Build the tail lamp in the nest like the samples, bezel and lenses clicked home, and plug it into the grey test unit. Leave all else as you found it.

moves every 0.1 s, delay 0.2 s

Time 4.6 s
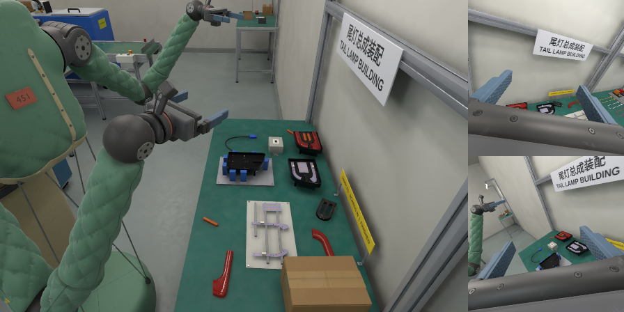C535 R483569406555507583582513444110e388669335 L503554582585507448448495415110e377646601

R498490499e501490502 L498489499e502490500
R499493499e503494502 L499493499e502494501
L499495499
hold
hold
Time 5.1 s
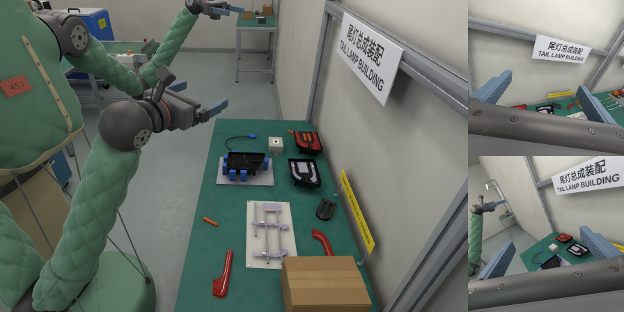C535 R483564406555507583582513444110e387664335 L503549582585507448448495415110e376641600

hold
R496506487500504497500
R496516475499509494500
R498522471499510494500
R500524471499511494500
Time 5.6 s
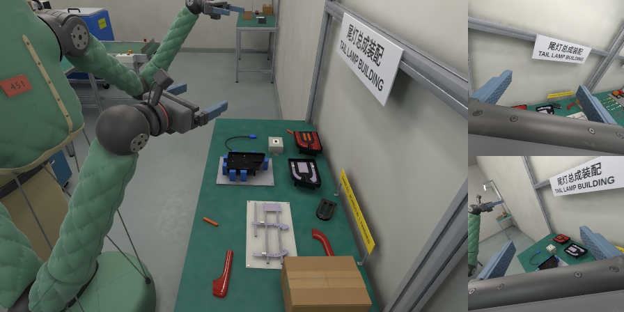C535 R483568400561505579579509439110e380667334 L503549582585507448448495415110e377641600

R499531463497514491500
R495537456494516488500e440521506
R487536450491518483500e431520507
R479531448489519479500 L498498499
R470518450488520474500
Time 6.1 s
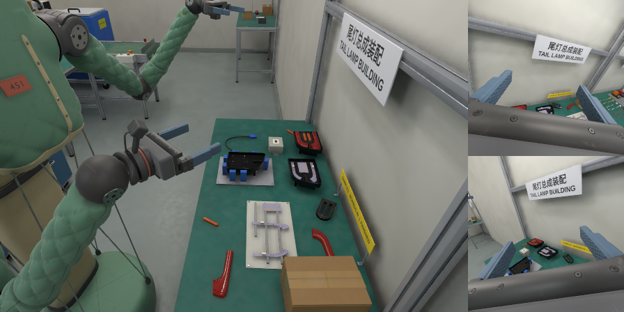C535 R481585380579497561560489421110e351677335 L503549582585507448448495415110e376641600

R465503455489519471500
R463486459492519470500
R465472464498518470500
R473469467505516476500
R482472468510514483500
